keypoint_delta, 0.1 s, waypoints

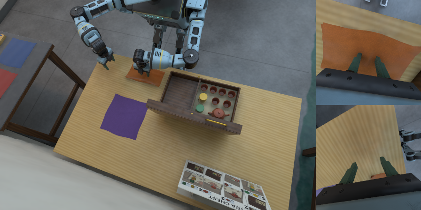R -464 1141 754, 1 100 0, 49 -1 87, 68. L -230 1209 698, -1 100 -2, 94 0 -33, 40. Base. Camera 1222, -11 93 35, 99 11 0

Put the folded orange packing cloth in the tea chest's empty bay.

R499499498501501502500500502 L499502499497501504505501501 B500500500
